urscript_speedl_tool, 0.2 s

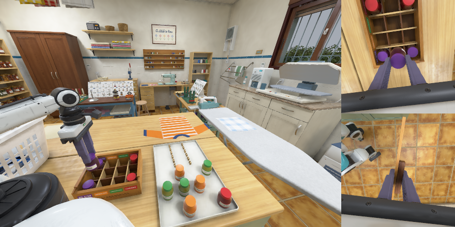R 402 247 -119, 0 100 0, 100 0 2, 19. L -346 367 366, 1 100 0, 21 0 -98, 38. Base. Head 46 25. Camera 543, 0 42 91, 100 0 0

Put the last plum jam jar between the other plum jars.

speedl(in_tool([0.000, 0.000, 0.000, 0.00, 0.00, 0.00]), a=5) # right
rq_move(255) # right
speedl(in_tool([-0.028, -0.008, 0.003, 0.03, 0.00, 0.04]), a=5) # left
rq_move(255) # left
set_base([0.000, 0.000, 0.00])
set_head([0.00, 0.00])
